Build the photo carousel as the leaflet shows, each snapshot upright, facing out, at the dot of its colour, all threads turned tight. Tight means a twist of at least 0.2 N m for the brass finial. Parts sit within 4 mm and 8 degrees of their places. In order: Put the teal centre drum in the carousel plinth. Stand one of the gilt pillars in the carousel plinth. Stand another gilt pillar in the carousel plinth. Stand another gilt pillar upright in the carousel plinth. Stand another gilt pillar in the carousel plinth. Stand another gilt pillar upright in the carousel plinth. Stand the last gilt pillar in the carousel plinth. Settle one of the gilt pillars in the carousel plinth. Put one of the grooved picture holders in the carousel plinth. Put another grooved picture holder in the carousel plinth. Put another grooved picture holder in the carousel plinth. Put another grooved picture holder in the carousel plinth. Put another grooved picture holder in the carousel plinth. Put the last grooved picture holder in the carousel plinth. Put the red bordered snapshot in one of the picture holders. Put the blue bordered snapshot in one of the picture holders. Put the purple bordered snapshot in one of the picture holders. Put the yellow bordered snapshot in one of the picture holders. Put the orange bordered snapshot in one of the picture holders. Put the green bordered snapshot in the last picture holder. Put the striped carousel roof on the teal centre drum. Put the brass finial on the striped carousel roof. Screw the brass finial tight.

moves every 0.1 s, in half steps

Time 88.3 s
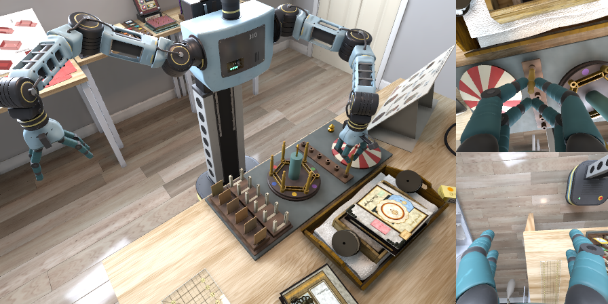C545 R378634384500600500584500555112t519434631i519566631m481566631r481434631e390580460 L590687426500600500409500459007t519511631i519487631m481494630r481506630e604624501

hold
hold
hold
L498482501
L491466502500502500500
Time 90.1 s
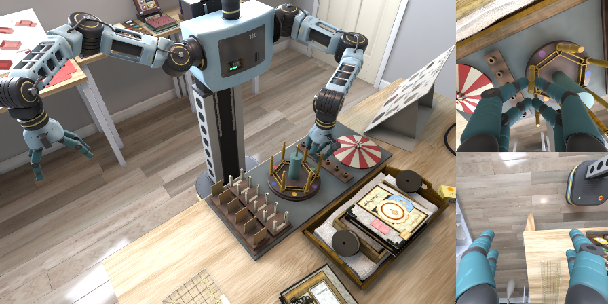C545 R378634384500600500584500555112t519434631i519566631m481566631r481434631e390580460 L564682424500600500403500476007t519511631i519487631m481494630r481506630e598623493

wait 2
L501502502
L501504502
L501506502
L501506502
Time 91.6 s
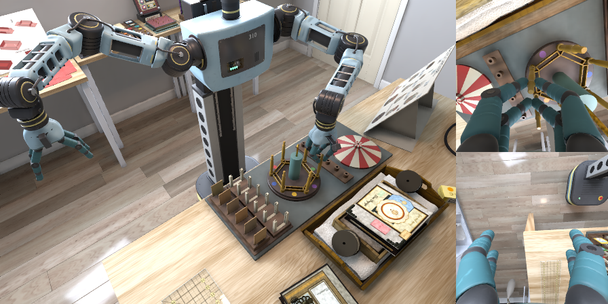C545 R378634384500600500584500555112t519434631i519566631m481566631r481434631e390580460 L564684424500600500403500476007t519511631i519487631m481494630r481506630e598624493

L500504502
L500506502
L500510502
L500512502
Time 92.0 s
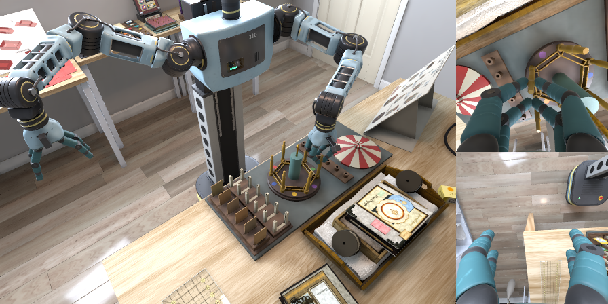C545 R378634384500600500584500555112t519434631i519566631m481566631r481434631e390580460 L564685424500600500403500476007t519511631i519487631m481494630r481506630e598624493

L500514502
L500512502
hold
hold
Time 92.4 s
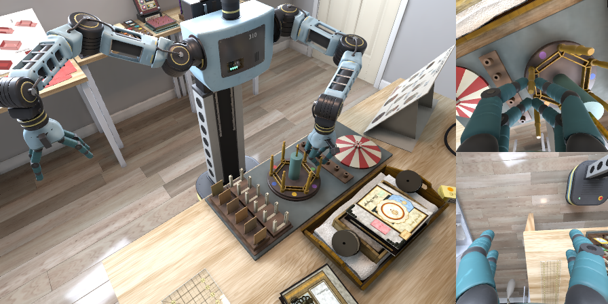C545 R378634384500600500584500555112t519434631i519566631m481566631r481434631e390580460 L564687424500600500403500476007t519511631i519487631m481494630r481506630e597625493

L499500504
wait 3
Lt500497499i500504499m500503499r500497499
Lt500501500i500499500m500501500r500501500
Lt500502500i500498500m500498500r500502500
Lt500504500i500496500m500496500r500504500
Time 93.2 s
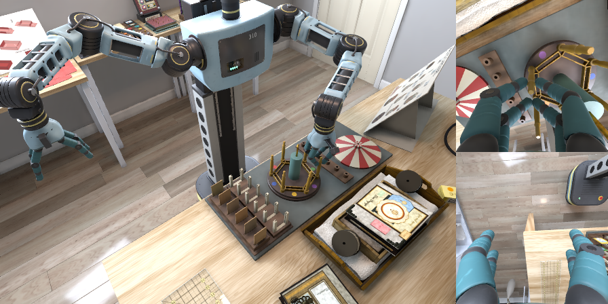C545 R378634384500600500584500555112t519434631i519566631m481566631r481434631e390580460 L564687424500600500403500476010t519512631i519486631m481493631r481508631e597625493

Lt500510500i500490500m500487500r500512500
Lt500511500i500489500m500485501r500514501
Li500493500
Lr500507500
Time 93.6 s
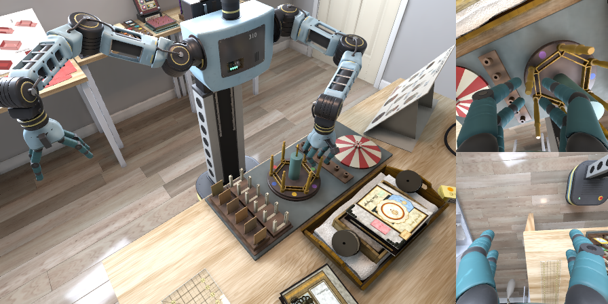C545 R378634384500600500584500555112t519434631i519566631m481566631r481434631e390580460 L564687424500600500403500476031t519523631i519476631m481479631r481521631e597625493

Lm500496500r500504500
hold
hold
hold
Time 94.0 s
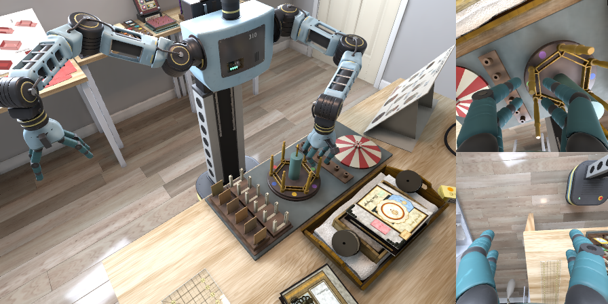C545 R378634384500600500584500555112t519434631i519566631m481566631r481434631e390580460 L564687424500600500403500476031t519524631i519476631m481477631r481523631e597625493

hold
L501476502t500502500i500498500m500498500r500503500
L500452502
L499424498
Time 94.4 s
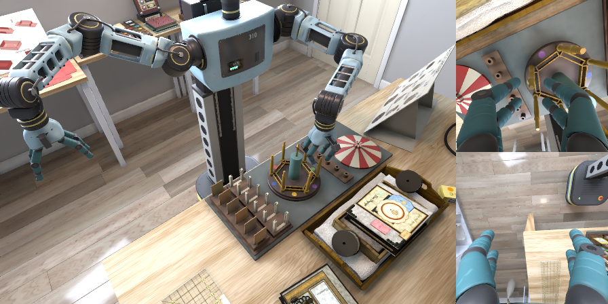C545 R378634384500600500584500555112t519434631i519566631m481566631r481434631e390580460 L564682424500600500403500476034t519525631i519475632m481475631r481525631e598624493

L492412492500502500500
L480418474500504500500
L466440456500506500500
L454480439500508500500
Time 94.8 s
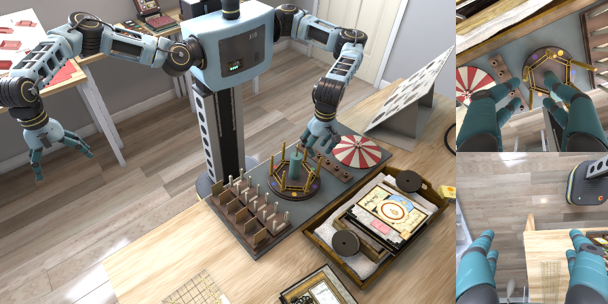C545 R378634384500600500584500555112t519434631i519566631m481566631r481434631e390580460 L560670419500600500402500478035t519526631i519474632m481475631r481526631e595618489

L451514434500510500500
L458538446
L470542463498506500500
L486530482
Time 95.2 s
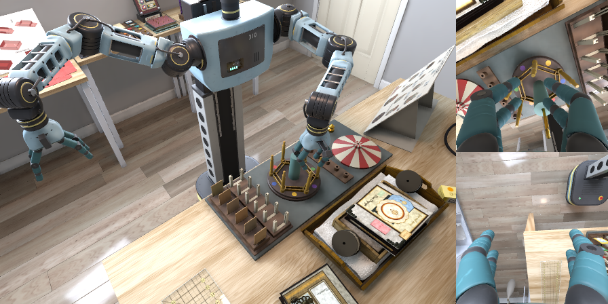C545 R378635384500600500584500555112t519434631i519566631m481566631r481434631e390580460 L553675409500600501402500482035t519526631i519474632m481475631r481526631e584619480

L495516495
hold
hold
hold
hold
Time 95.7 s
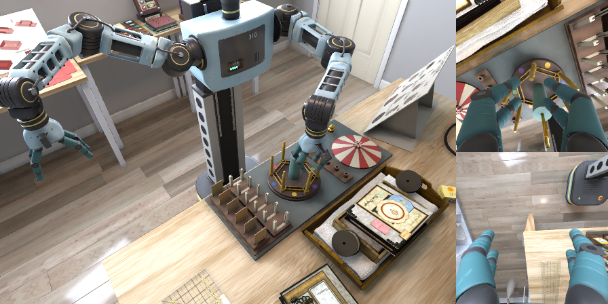C545 R378634384500600500584500555112t519434631i519566631m481566631r481434631e390580460 L553677409500600500401500483035t519526631i519474632m481475631r481526631e583620480

hold
L499512504
L499524504
L499538504
L501542502
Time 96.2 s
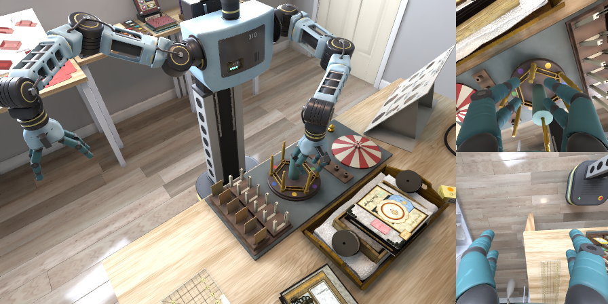C545 R378634384500600500584500555112t519434631i519566631m481566631r481434631e390580460 L553680409500600500401500483035t519526631i519474632m481475631r481526631e582622480

L501540502
L501534502
L499522504
hold
